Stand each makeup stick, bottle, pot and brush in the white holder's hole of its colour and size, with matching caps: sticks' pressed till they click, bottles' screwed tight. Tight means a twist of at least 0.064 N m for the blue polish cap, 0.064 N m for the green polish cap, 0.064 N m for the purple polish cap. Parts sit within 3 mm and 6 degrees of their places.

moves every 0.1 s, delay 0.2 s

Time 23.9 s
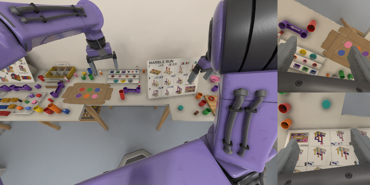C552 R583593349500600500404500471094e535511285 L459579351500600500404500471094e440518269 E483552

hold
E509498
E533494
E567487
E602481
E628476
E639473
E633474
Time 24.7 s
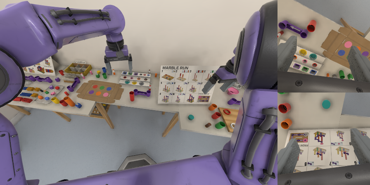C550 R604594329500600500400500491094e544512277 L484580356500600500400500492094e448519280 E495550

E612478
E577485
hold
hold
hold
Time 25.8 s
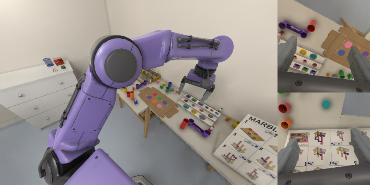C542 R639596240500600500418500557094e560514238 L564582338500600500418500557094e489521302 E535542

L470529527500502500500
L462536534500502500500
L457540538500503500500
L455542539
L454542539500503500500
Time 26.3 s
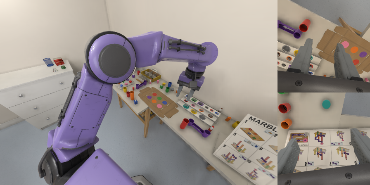C542 R639596240500600500418500557094e560514238 L557589344500600500419500559041e484520305 E535542

L454542539
L454542539500503500500
L454542540
L454542540500503500500e478514528
L454542540501503500500e479516528
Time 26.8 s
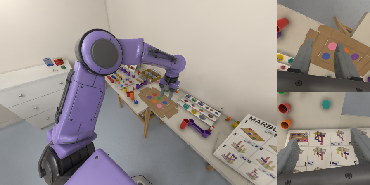C542 R639596240500600500418500557094e560514238 L539606361500600500421500562041e474522316 E535542

L454542540501503500500e479518528
L454542540501503500500
L454542540
L454542540500503500500
L454542540
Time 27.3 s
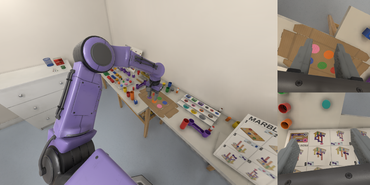C542 R639596240500600500418500557094e560514238 L523621374500600500424500564041e468527325 E535542

L453542540500503501500
L453541541501503501500
L454540540
L459535536501502500500
L465529530501502500500
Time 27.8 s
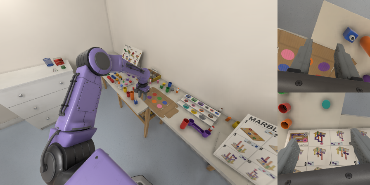C542 R639596240500600500418500557094e560514238 L506637390500600499426501567041e462537334 E535542

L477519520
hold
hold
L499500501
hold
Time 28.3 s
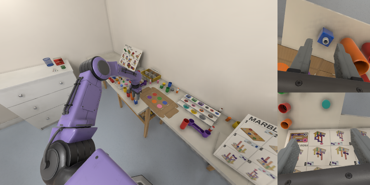C542 R639596240500600500418500557094e560514238 L494647400500600500428500569041e457546340 E535542

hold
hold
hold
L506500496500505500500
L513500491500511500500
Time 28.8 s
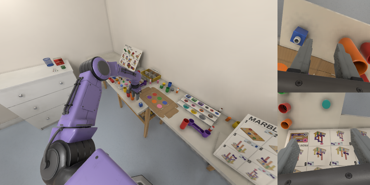C542 R639596240500600500418500557094e560514238 L493647401500600500428500569041e457547340 E535542

L520500486500518500500e502499499
L524499483500522500500
L524500484500521500500
L521499486500518500500
L514500490500512500500
